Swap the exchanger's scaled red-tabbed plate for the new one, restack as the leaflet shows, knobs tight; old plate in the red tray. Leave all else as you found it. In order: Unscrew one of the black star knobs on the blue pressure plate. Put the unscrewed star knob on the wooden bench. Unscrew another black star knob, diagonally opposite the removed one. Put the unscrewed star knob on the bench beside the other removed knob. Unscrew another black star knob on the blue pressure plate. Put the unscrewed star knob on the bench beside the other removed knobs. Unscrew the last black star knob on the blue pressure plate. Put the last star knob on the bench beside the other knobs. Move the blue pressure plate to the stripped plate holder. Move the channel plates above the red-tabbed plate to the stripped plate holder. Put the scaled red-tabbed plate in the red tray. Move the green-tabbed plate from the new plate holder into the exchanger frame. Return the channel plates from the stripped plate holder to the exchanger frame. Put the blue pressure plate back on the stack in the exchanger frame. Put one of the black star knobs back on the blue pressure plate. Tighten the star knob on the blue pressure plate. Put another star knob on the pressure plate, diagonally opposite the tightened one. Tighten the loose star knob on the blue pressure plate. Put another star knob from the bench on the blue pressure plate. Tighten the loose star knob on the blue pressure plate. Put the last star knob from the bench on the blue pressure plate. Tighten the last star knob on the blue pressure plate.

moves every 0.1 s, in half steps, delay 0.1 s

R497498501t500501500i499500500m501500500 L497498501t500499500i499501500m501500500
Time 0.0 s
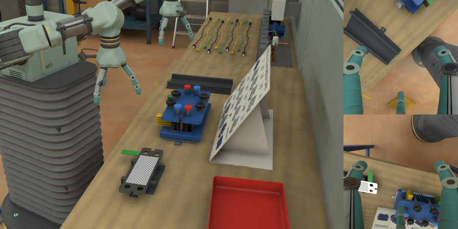C527 R455629544500600500549500587142t500418647i571541647m429541647e390584522 L502613644500600500451500413142t500582647i571459647m429459647e476573707

R478494507t500509500i492496500m508496500 Lt500491500i492505500m508505500
R451488515t500512500i490494500m510494500 Lt500488500i490506500m510506500
R417482526t500511500i491494500m509494500 Lt500489500i490505500m510506500
R391476533t500508499i491495499m509495499 Lt500492500i491505500m509505500
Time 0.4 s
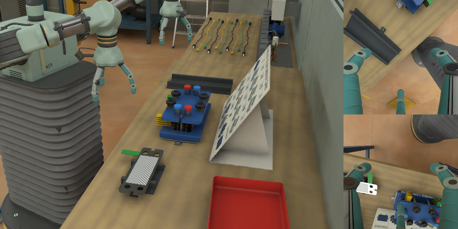C527 R449628546500600500549500587125t500430647i561535647m439535647e386584519 L502613644500600500451500413125t500571647i561465647m439465647e476573707

R377474536t500506500i491495500m509495500 Lt500494500i490505500m510505500
R373472538t500505500i491495500m509495500 Lt500495500i490506500m510506500
R385476536t500506500i490494500m510494500 Lt500495500i491506500m509506500
R404480532t500507500i490494500m510494500 Lt500493500i490506500m510506500
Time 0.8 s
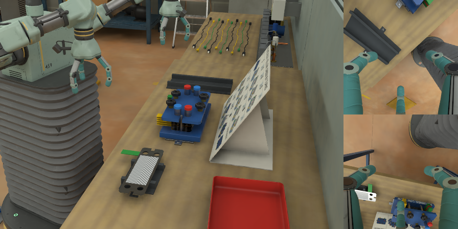C527 R430624552501600500549500587104t500437647i550529647m450529647e374583514 L502613644500600500451500413103t500563647i550471647m450471647e476573707

R432486522t500508500i490494500m510494500 Lt500492500i490506500m510506500
Rt500508500i490494500m510494500 Lt500492500i490506500m510505500
Rt500508500i490494500m510494500 Lt500492500i490506500m510506500
Rt500508500i490494500m510494500 Lt500492500i489506500m511506500
